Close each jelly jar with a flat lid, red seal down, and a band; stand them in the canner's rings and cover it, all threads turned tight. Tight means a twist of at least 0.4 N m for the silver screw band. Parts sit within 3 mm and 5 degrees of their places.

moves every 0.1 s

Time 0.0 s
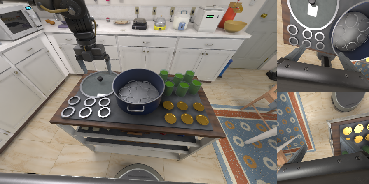C547 R636577306500600500400500502110e640493245 L449575353500600500600500498110e406496308

hold
R500498500 L500498500
R500492500e500493500 L500492500e500493500
R500485500e500485500 L500485500e500485500
R500478500e500478500 L500478499e500478500
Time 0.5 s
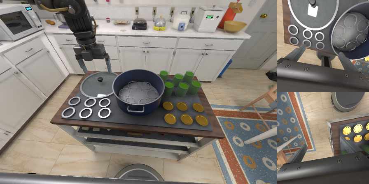C547 R636576306500600500400500502110e640493244 L449575353500600500600500498110e406496308

R499473499e498475499 L499473499e501475499
R499473499e498475499 L500473500e501475499
R500474500e499476500 L500475500e501476499
R500477500e500478500 L500478500e500478500
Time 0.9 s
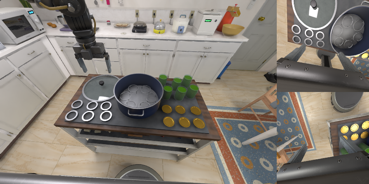C547 R636575306500600500400500502110e639492244 L449573353500600500600500498110e406495308

R500479501e500479500 L500479500e500479500
R500480500e500479500 L500479500e500480500
R500480500e501480500 L500480500e500480500
R500480500e501480500 L500480500e500479501
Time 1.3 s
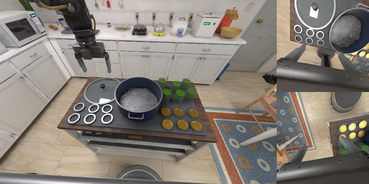C547 R636575306500600500400500502110e639492244 L449573353500600500600500498110e406495308

R500479500e501478500 L500479500e500478500
R500479500e500478500 L500479500e499479501
R500482500e502480501 L500483500e499480502
R500490500e503488501 L499490500e498487502
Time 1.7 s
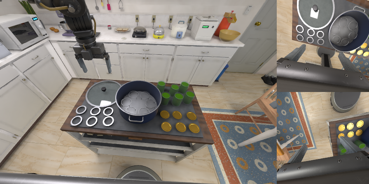C547 R636576306500600500400500502110e640493244 L449574353500600500600500498110e406496308

hold
L500500500
hold
hold
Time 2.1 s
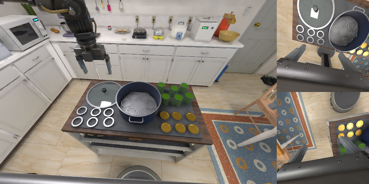C547 R636577306500600500400500502110e640493245 L449576353500600500600500498110e405496308

hold
B500500499
B501500489
B503500471
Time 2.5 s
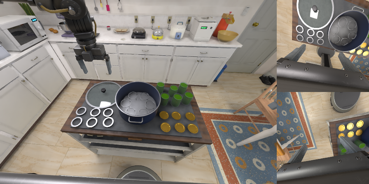C547 R636577306500600500400500502110e640493245 L449575353501600500600499498110e406496309

R501500499 L502500500 B505500454
R503501498 B505500446
B505500451
B504500464
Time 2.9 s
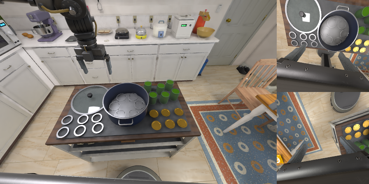C547 R636577305500600500400500502110e640493244 L449576353500600500600500498110e405496308

B502500484
R495498502 L495500500
hold
hold
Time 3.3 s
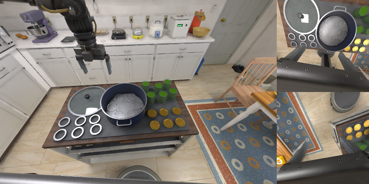C547 R636577306500600500400500502110e641493245 L449576353501600500600499498110e406496309

hold
hold
hold
hold
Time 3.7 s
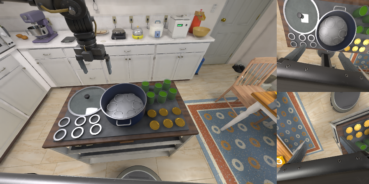C547 R635577306500600500400500502110e640493245 L449575353500600500600500498110e405496309

hold
hold
hold
hold
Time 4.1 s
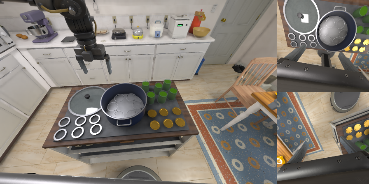C547 R636577306500600500400500502110e640493245 L449575353500600500600500498110e406496309

R501501499500499500500
R502502499501496501500
R503503499502494501500
R504505499503492502500
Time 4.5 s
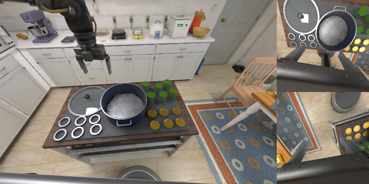C547 R637578306499600502400499496110e641494243 L449575353500600500600500498110e406496309

R506507498504489502500
R507509498505486502500
R507511498506484502500
R506513499506482503500e510515486
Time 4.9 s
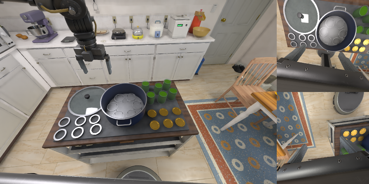C547 R639582305494599508403496476110e645500238 L449575353500600500600500498110e406496309

R505514500507479503500
R504516501509477502500
R503519503510475501500
R501521504511473501500
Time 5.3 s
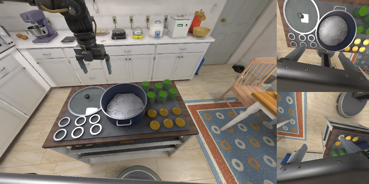C547 R641588306487598516414497449110e650508233 L449575353500600500600500498110e406496309

R498523507512470500500e514531489
R495524510514469499500e514535491
R492524513515467498500e513536494
R488525515516466497500e511535497
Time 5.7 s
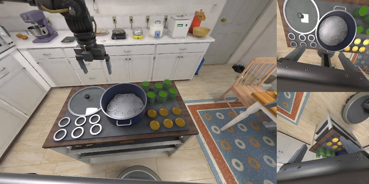C547 R638599310477593528450513415110e656522229 L449575353500600500600500498110e405496309

R484524518517465496500e510536501
R480524521519464494500e509538504
R476522524520463493500e508539509
R472520526521463491500e506537513
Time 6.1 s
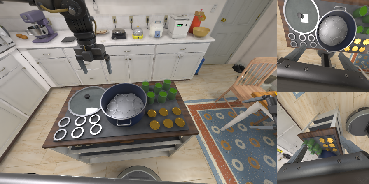C547 R629609319466586538499539408110e660537231 L449575353500600500600500498110e406496309

R470517528521463490500e505534517
R467515529522463489500e503530520
R464512530523464488500
R462509530524464487500
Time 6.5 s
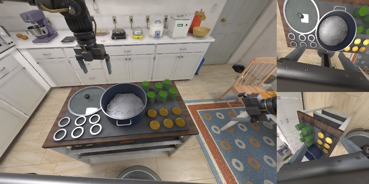C547 R617614329459580544543560432110e661550239 L449575353500600500600500498110e406496308

R461506529524465487500e498522527 Le500499500
R461503528524466486500e498516528
R460500528524467485500e496513530
R460499525524469484500e495513529
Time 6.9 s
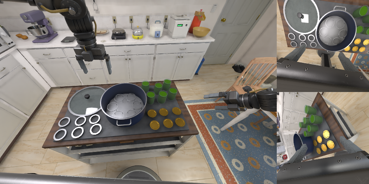C547 R599616342450572548579561490110e660558251 L449575353500600500600500498110e406496309

R462497523523471485500e494510529
R464496521522473485500e493507529
R468495518520475486500e493503527
R470494516519477486500e493501525
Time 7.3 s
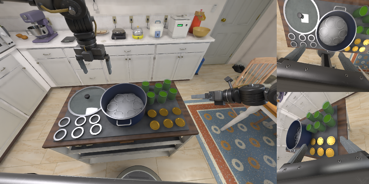C547 R586614349446568549584543532110e657561262 L449575353500600500600500498110e406496309

R472493515518478487500e493500523
R474494513517481488500e493499521
R478494510515483489500e494496518
R481495508512486491500e495495515
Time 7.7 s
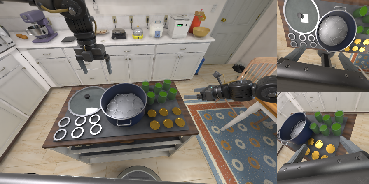C547 R575611355443565550574515565110e654560271 L449575353500600500600500498110e406496308

R485495507510488492500
R488497505508491494500
R492498503506494495500
R494498502504496497500
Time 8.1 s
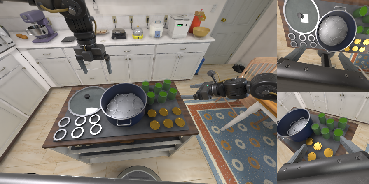C547 R570610356443565550567502574110e652560275 L449575353500600500600500498110e406496308

hold
hold
R500500500500500500500
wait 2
R500512499500500500469 L497507495500500500476
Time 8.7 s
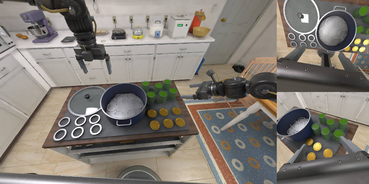C547 R569610357442564550566500575110e651560276 L449575353500600500600500498110e406496308

R500525499e500507499 L494516490500501500500
R500539500 L489528483500502500500
R500545501 L486537478500502500500
R500552500 L483543473500502500500
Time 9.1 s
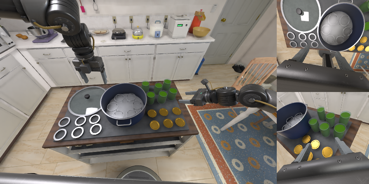C547 R569624357442564550566500575079e651565277 L445586347500600500600500496086e398501309

R500553499 L483545472500503500500e473523501
R500553499 L483546471500503500500e475525501
R500550499 L483546471500503500500e478526501
R501543500 L483546471500503500500e479527501
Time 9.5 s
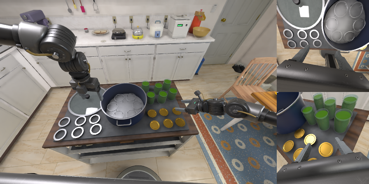C547 R569648357442564550566500575079e647576278 L438607333500600500600500492086e388512309

R500533500 L483546471e481528502
R500518500 L483546472499502500500e483531503
L484547473499503500500
L486550477500503500500e484546504
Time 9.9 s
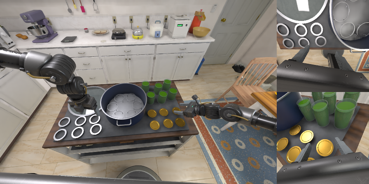C547 R569655357442564550566500575079e646580279 L431626322500600500599500488086e381525310

L490552482500503500500
R500500500 L494554489500503500500
L497553495500503500500e498546506
L499546499e498546503
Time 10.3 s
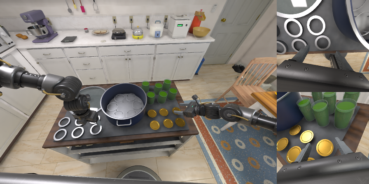C547 R569655357442564550566500575079e646581279 L429648318500600499599500484086e378545313

L500535500501501500500
L500520500
hold
hold
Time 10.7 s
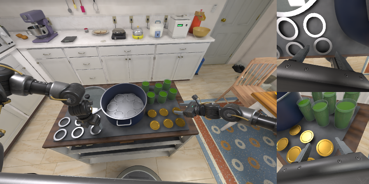C547 R570655357442564550566500575079e646580279 L429655318500600500599500484086e378554313

hold
L500500500
R500504500
R499512501
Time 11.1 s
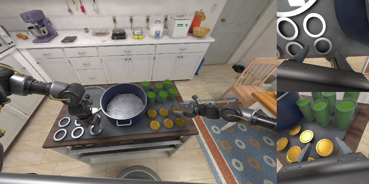C547 R570656357442564550566500575079e646581279 L429655318500600500599500484086e378554313

R499518501
R499518501
R500512500
R500506499
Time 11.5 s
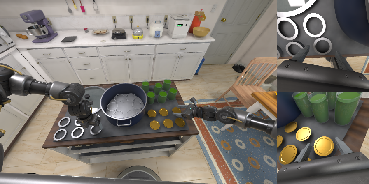C547 R569662357442564550566500575079e643584280 L429655318500600500599500484086e378554313

hold
hold
R500500500501500500484
hold
R500500500500500500500
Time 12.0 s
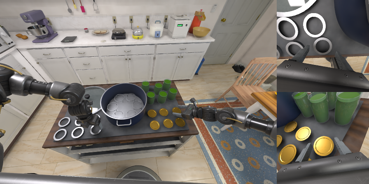C547 R569662357442564551566500575068e643585280 L429655318500600500599500484086e378554313

hold
R500498500
R501491502
R502481504500500500496
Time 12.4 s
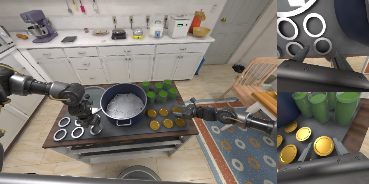C547 R569662357442564551566500575066e644584280 L429655318500600500599500484086e378554313

R504469509
R505462513
R509460522
R512463529
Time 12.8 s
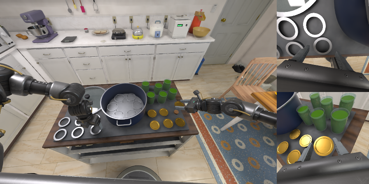C547 R571649361442564551566500575066e646577281 L429655318500600500599500484086e378554313

R515469536
R516477539e491485522
R514484535e490489521
R511490527
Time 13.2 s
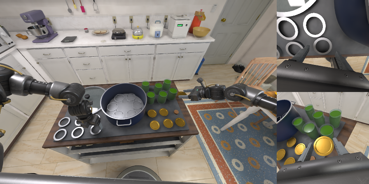C547 R577637377442564550566500575066e643571288 L429655318500600500599500484086e378554313

R506495515
hold
hold
hold
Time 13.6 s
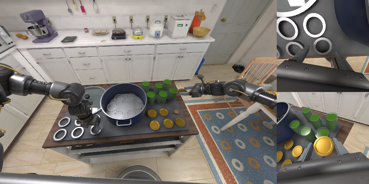C547 R579635381442564551566500575066e641571290 L429655318500600500599500484086e378554313

hold
R491502508 L500508500
R481504517 L500516499
R471507526 L500521499
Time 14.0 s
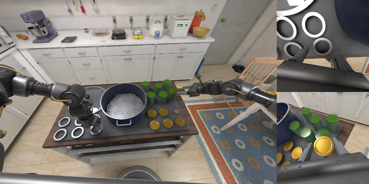C547 R575636385442564550566500575066e638572294 L429658318500600500599500484086e378556314

R470508528 L499522501499500499500
R477512520 L499519500
R488514510 L500513500
R496510503 L501506499
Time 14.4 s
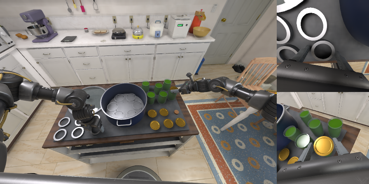C547 R566641392442564550566500575066e630575302 L429666318500600499599499484086e379562313

hold
hold
hold
hold
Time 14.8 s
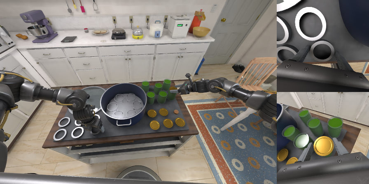C547 R566642393442564551566500575066e629576303 L429666318500600499599499484086e379562313

hold
R501500499500500500515 L500500499500500500460
L500500500500500500460
L500500500500500500460
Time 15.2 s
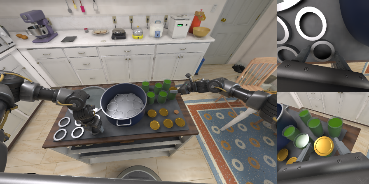C547 R566642393442564551566500575073e629576302 L429666318500600499599499484078e378562313

R499500500 L500500500500500500460
R499501500501500501500 L500498500500500500490
R499506501505500505500 L500491500500500500490
R499511501509500509500 L501481500500501500490
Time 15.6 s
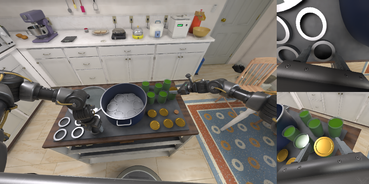C547 R566643393441561552566500575081e629578301 L429665318501600499599499484072e379561313

R500514501511500512500 L503468501501504500500e502474502
R500514501512500513500 L506458502500507501500
R500515501512500513500 L512453505500509501500
R499515500512500513500 L517453507500510500500
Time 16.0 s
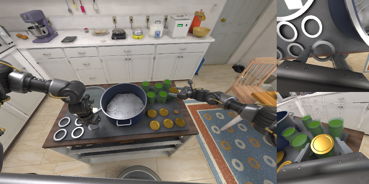C547 R565649394432542560566500575081e628590296 L432650319500600500597500476072e379550314

R499514501512500513500 L522455509500511500500
R499514500511500512500 L524457509500511500500
R500509500507500508500 L522465508499509501500
L516474506500507500500
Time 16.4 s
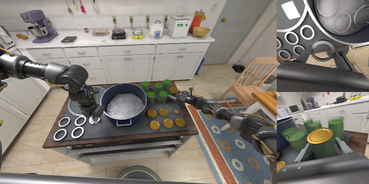C547 R565654393426522564565500576081e622602293 L440633323500600500592500462072e386537318

L509485504500504500500
hold
hold
hold
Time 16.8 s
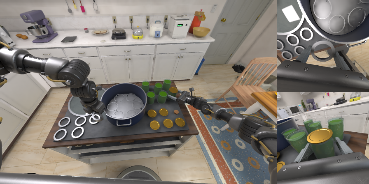C547 R565654394426521564566500575081e622602294 L443629324500600500591500458072e389534318

hold
R500500500500500500460
R500500500501500500460
R500500500501500500460
